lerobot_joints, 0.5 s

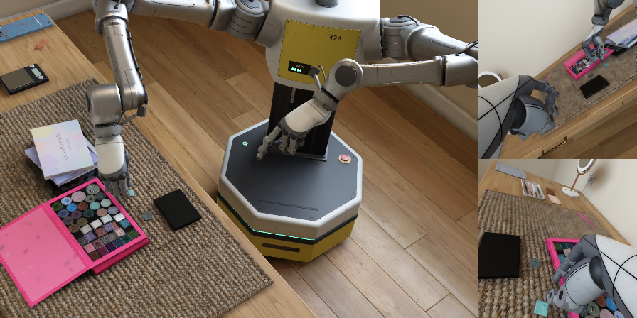R joints 95 88 -99 100 104 -39 20, 678 -436 50, -5 18 -98, 98 19 -1, 6, tips 16 34 134, 17 66 135, 7 47 80, -11 43 71. L joints 111 52 -86 119 72 -48 63, 595 -61 184, 12 -12 -99, -71 68 -17, 0, tips 27 -85 102, 31 -119 131, 6 -44 71, -10 -41 63. Torso joints 445. Camera 1711 -99 1319, -68 -4 -73, -14 99 8
{"right_j1.pos": 94.7, "right_j2.pos": 88.0, "right_j3.pos": -99.3, "right_j4.pos": 99.8, "right_j5.pos": 104.4, "right_j6.pos": -38.9, "right_j7.pos": 20.1, "right_grip.pos": 6, "right_thumb_x.pos": 15.9, "right_thumb_y.pos": 34.5, "right_thumb_z.pos": 134.4, "right_index_x.pos": 17.0, "right_index_y.pos": 66.4, "right_index_z.pos": 135.3, "right_middle_x.pos": 7.2, "right_middle_y.pos": 47.4, "right_middle_z.pos": 80.4, "right_ring_x.pos": -10.5, "right_ring_y.pos": 43.0, "right_ring_z.pos": 70.9, "left_j1.pos": 110.9, "left_j2.pos": 52.0, "left_j3.pos": -86.1, "left_j4.pos": 119.4, "left_j5.pos": 72.2, "left_j6.pos": -47.8, "left_j7.pos": 62.7, "left_grip.pos": 0, "left_thumb_x.pos": 27.2, "left_thumb_y.pos": -85.2, "left_thumb_z.pos": 102.3, "left_index_x.pos": 30.9, "left_index_y.pos": -119.1, "left_index_z.pos": 130.6, "left_middle_x.pos": 5.5, "left_middle_y.pos": -43.9, "left_middle_z.pos": 70.7, "left_ring_x.pos": -10.5, "left_ring_y.pos": -40.6, "left_ring_z.pos": 63.0, "t1.pos": 445.5}

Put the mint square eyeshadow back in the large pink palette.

{"right_j1.pos": 91.5, "right_j2.pos": 88.7, "right_j3.pos": -96.9, "right_j4.pos": 98.4, "right_j5.pos": 114.9, "right_j6.pos": -40.4, "right_j7.pos": 3.1, "right_grip.pos": 6, "right_thumb_x.pos": 16.2, "right_thumb_y.pos": 34.4, "right_thumb_z.pos": 134.4, "right_index_x.pos": 16.9, "right_index_y.pos": 66.6, "right_index_z.pos": 135.3, "right_middle_x.pos": 7.2, "right_middle_y.pos": 47.4, "right_middle_z.pos": 79.7, "right_ring_x.pos": -10.6, "right_ring_y.pos": 43.0, "right_ring_z.pos": 70.8, "left_j1.pos": 110.9, "left_j2.pos": 52.0, "left_j3.pos": -86.1, "left_j4.pos": 119.4, "left_j5.pos": 72.2, "left_j6.pos": -47.8, "left_j7.pos": 62.8, "left_grip.pos": 0, "left_thumb_x.pos": 27.2, "left_thumb_y.pos": -84.9, "left_thumb_z.pos": 102.6, "left_index_x.pos": 30.9, "left_index_y.pos": -119.1, "left_index_z.pos": 130.6, "left_middle_x.pos": 5.7, "left_middle_y.pos": -43.7, "left_middle_z.pos": 69.6, "left_ring_x.pos": -10.5, "left_ring_y.pos": -40.7, "left_ring_z.pos": 63.0, "t1.pos": 445.8}
